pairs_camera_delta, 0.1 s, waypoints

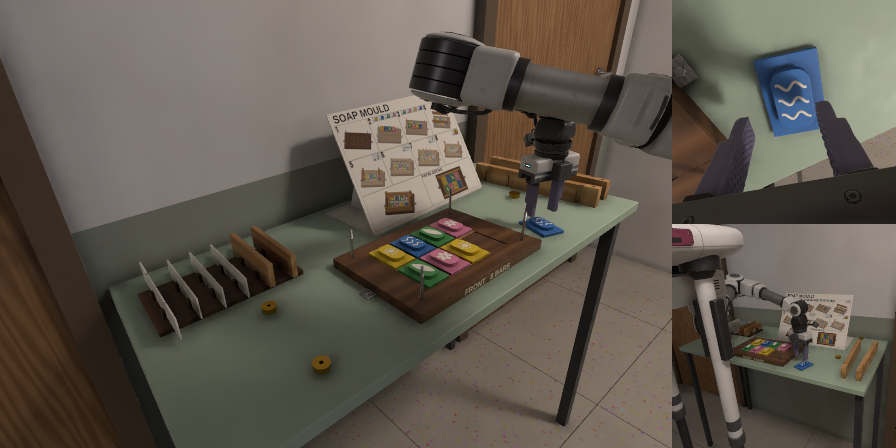R 454 -36 897, 7 90 44, 95 -19 25, 50. Base. Camera 445, -7 -90 -44

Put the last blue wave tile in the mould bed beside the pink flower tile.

position x=+11 y=+8 z=+10 rotation rx=+0.2 ry=+0.4 rz=+0.1 | base forward=+0 left=+0 turn_left=+0.0
